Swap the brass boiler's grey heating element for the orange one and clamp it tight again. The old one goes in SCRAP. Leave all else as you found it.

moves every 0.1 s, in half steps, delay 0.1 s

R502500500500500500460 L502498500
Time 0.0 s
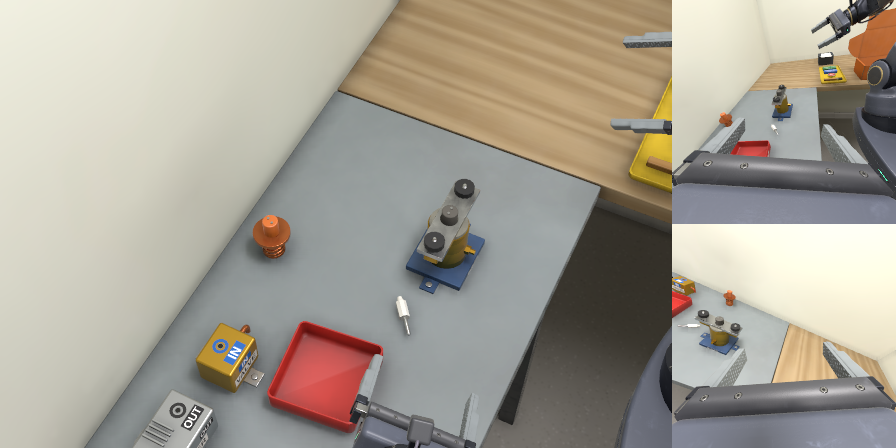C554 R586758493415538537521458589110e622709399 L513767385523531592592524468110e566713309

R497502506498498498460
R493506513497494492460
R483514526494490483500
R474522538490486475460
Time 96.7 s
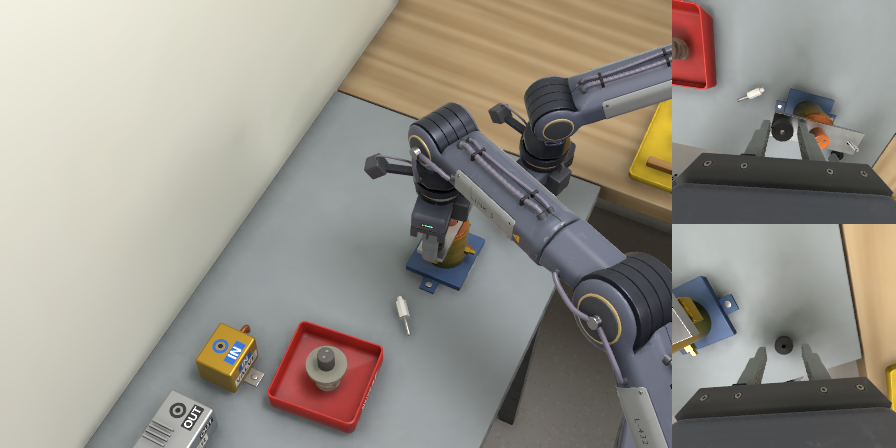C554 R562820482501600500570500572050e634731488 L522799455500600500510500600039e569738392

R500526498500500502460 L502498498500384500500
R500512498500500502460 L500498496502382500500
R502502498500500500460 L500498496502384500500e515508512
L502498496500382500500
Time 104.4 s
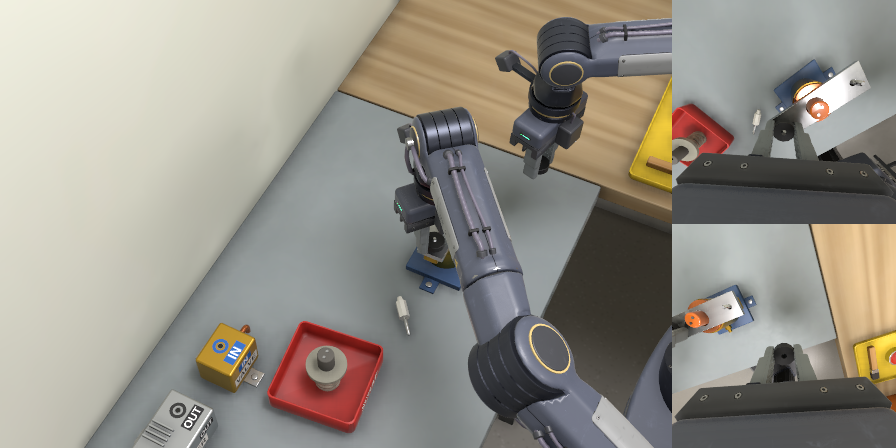C554 R562790482500600500570500572027e639721475 L522799455500600499594501534027e537752379

hold
hold
L502496498502504498519
hold
hold
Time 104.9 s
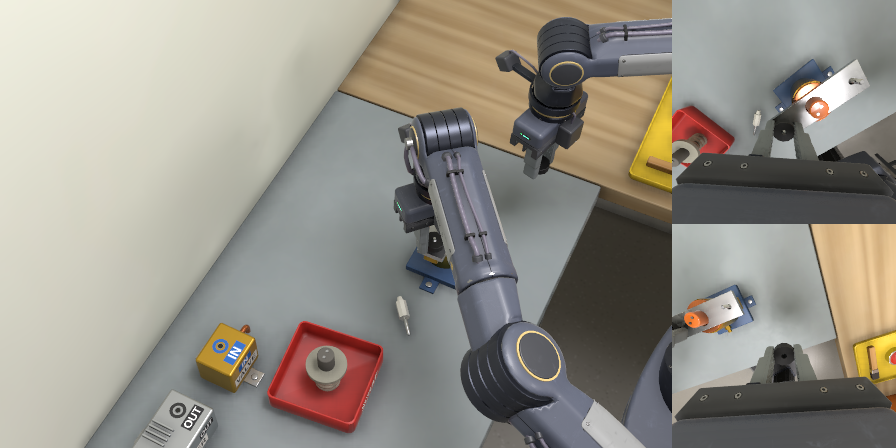C554 R562790482500600500570500572027e639721475 L522799455500600500594500533027e537752379

L502496498500502500500
hold
hold
L500492496500498498500
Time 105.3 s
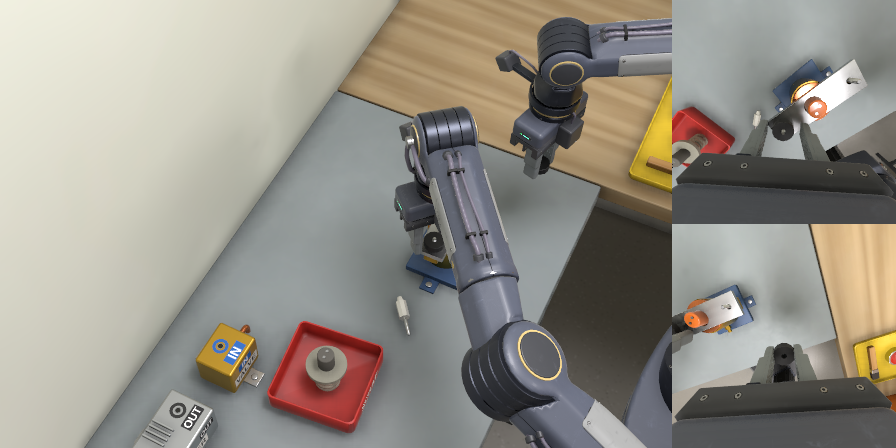C554 R562790482500600500570500572027e639721475 L522799455500600500595500532046e538752379

L500474498500494498500
L500456496504488500514
L497444490508484505500
R496498496500498500500 L488444479515480508500e484468454
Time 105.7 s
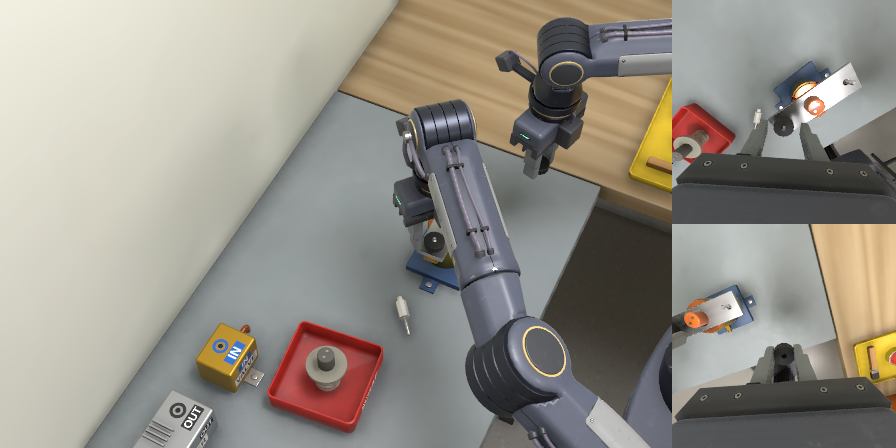C554 R562790482500600500570500572027e639721475 L522793455500600501593499538046e539749378

R482498494500496500500 L479462468525482513500e464466418
R461498492500492500500 L470480459530484517500
R433500489500486500500 L470488455532484517500
R413500487500482502500 L472488457532484517500
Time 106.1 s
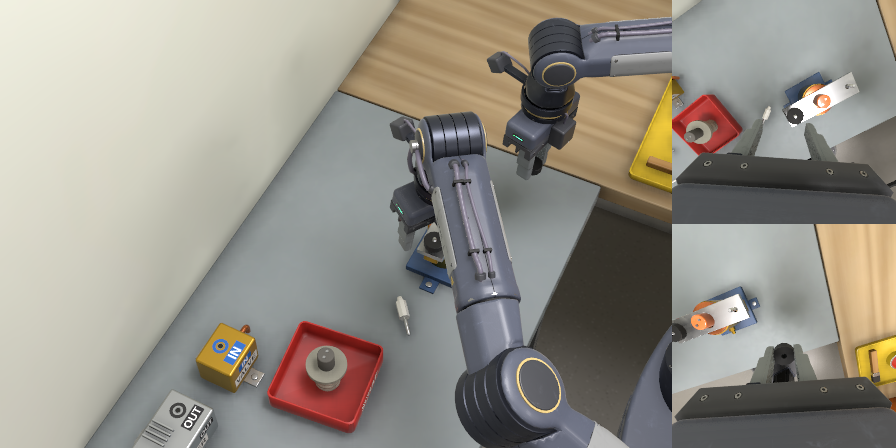C554 R556790481500600500567500575027e632724481 L517786448489598518587501549060e532741358

R401502484500478500500 L470488457534486519500
R411504483502480500500 L470488455532486521500
R439510488502486502500 L470486453530486523500
R469512493 L470484453530486523500
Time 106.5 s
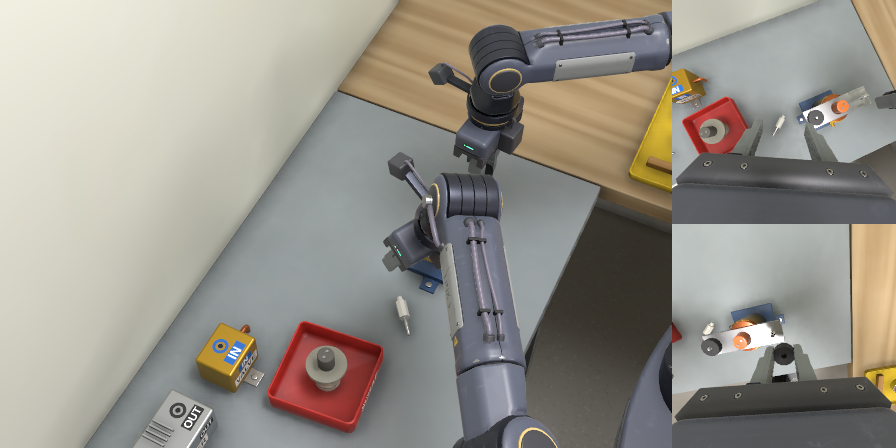C554 R537791479501600500556500583027e614733489 L510784440473588538581500558060e532735337

R488506497500498502500 L470484453530484523500e520476418
L468484453530484525500e525476426
L470484455528486525500
L474486457524488522500
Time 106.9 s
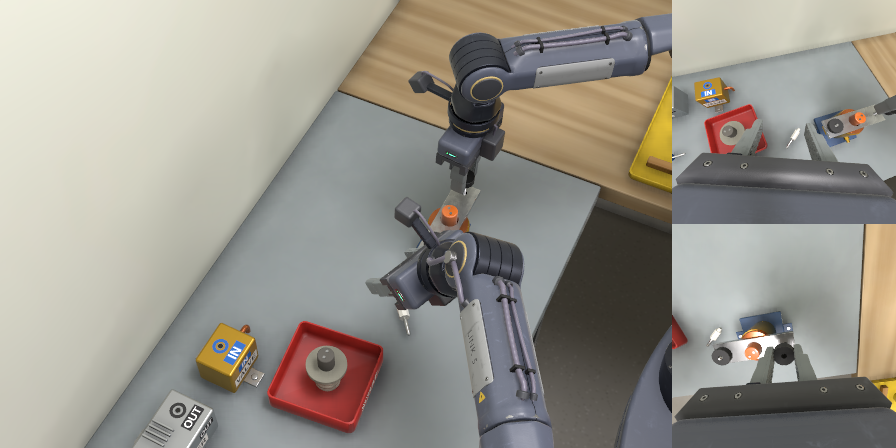C554 R535793479500600500554500584027e612734490 L504781430453572551574500567060e537729321

L479490466518490518500
L488492479513494511500
L495494489
hold
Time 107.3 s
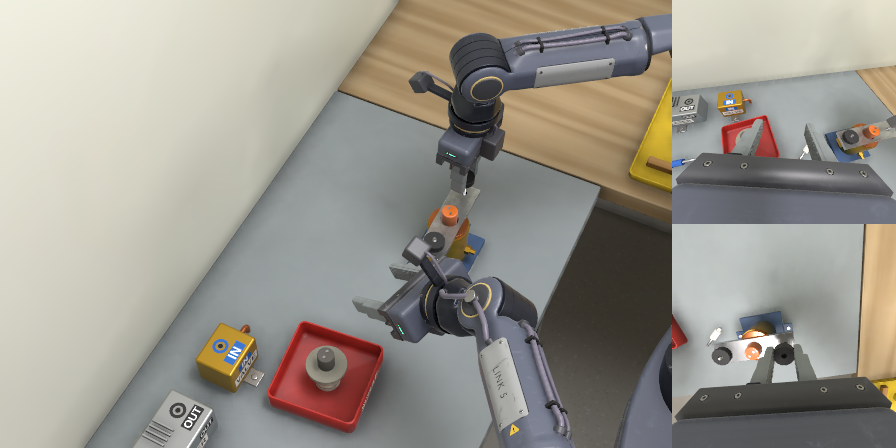C554 R535793479500600500554500584027e612734490 L500779425443560556570500571060e542726316

hold
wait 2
R504504498
R504508498500496500500
R502508498500484500500
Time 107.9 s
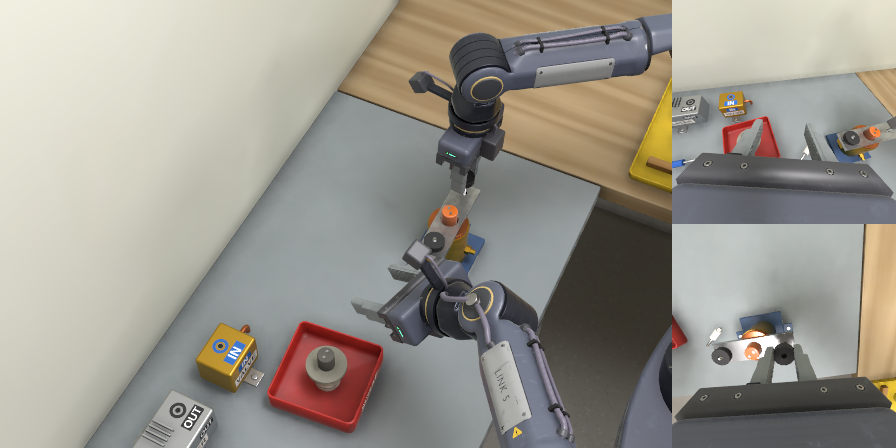C554 R535794479500600500554500584027e613735490 L500779424443560556570500571060e542726316

R500506498502470500500e495518514
R502506498502460500500
R502504498500458500500
R502506498500460500500
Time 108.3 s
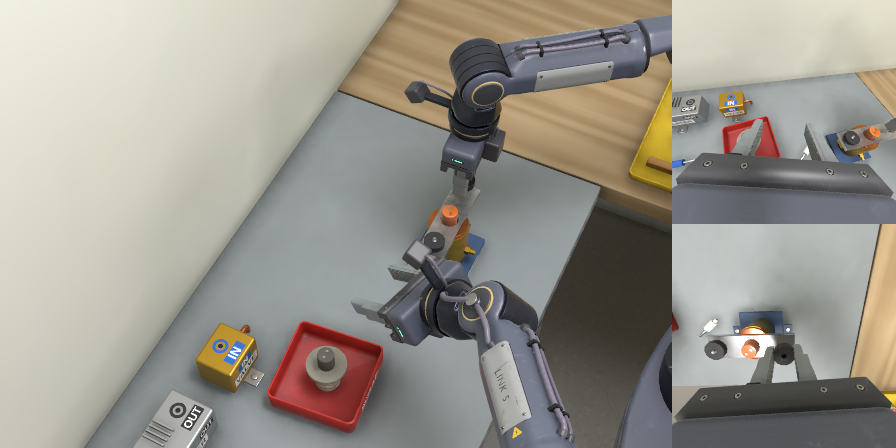C554 R535795479500600500535500594027e612737492 L500779424443560556570500571060e542726316

R502506500500462500500
R502506500500474500500
hold
hold
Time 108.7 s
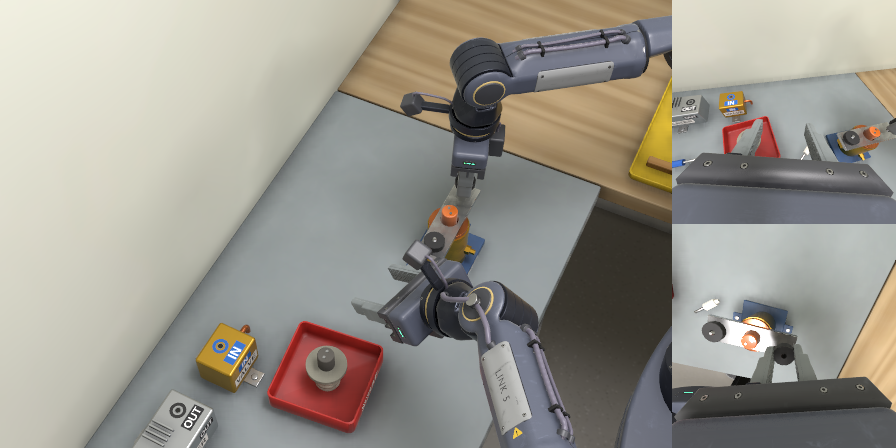C554 R535795479500600500513500599027e612739493 L500779424443560556570500571060e542726316

hold
R502506500500518500500
R502506500500534500500
R502506500500542500500
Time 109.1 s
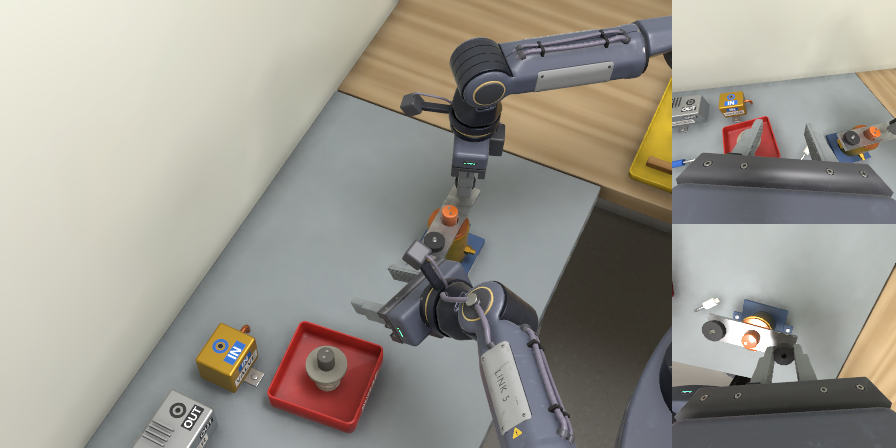C554 R535795479500600500520500598027e612738492 L500779424443560556570500571060e542726316

R502506500500544500500
R502506500500544500500
R502506498498538500500
R502506498498510500500
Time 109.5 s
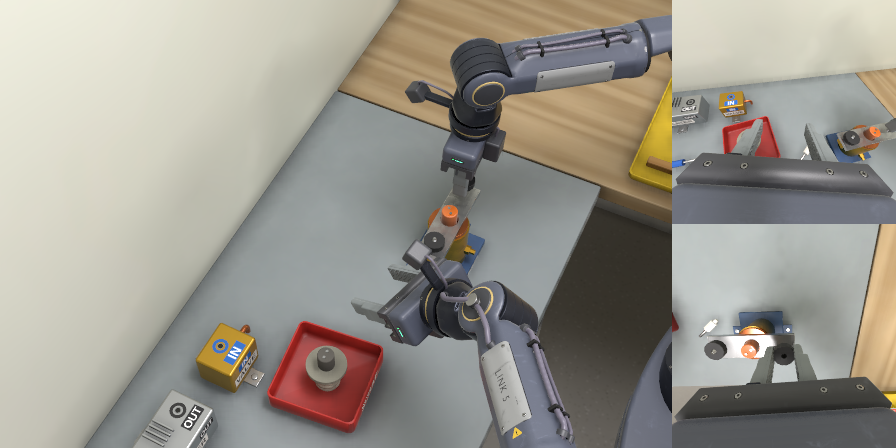C554 R535795479500600500548500588027e612735491 L500779424443560556570500571060e542726316

R502506498500480498500e495514510
R502506498500462498500
R502506498500458500500
R502506500500458500500
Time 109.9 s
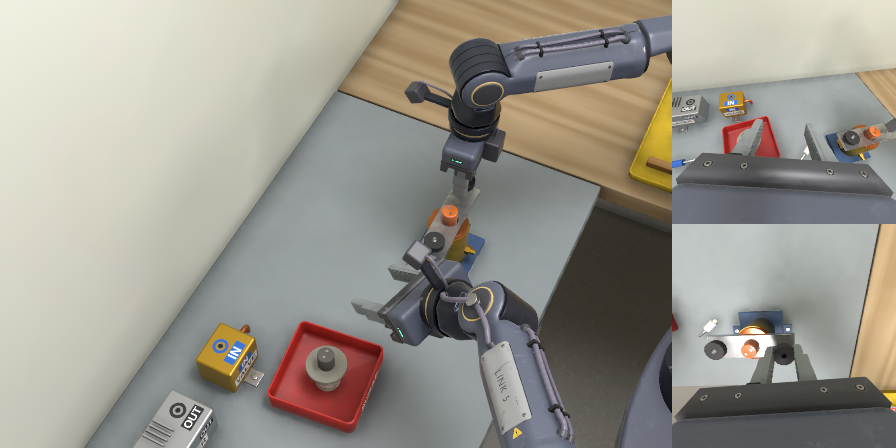C554 R535795479500600500535500594027e612737492 L500779424443560556570500571060e542726316

R502506500500462500500
R502506500500476500500
hold
R502506500500498500500
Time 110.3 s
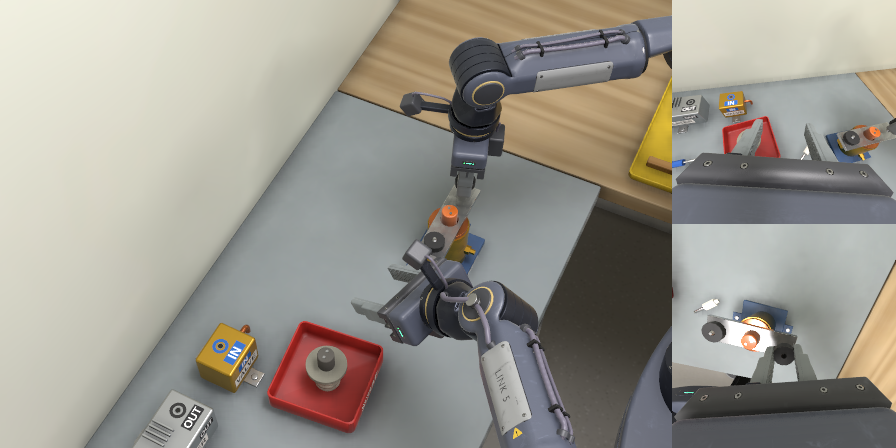C554 R535795479500600500514500599027e612738493 L500779424443560556570500571060e542726316

hold
hold
R500504500
R498504500
R498502500
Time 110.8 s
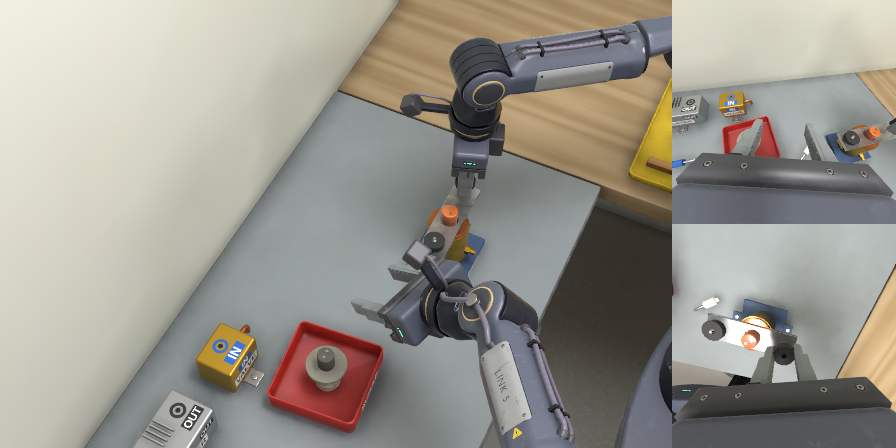C554 R535795479500600500513500599027e611739493 L500779424443560556570500571060e542726316

R498502498
R502502496
hold
R504502496
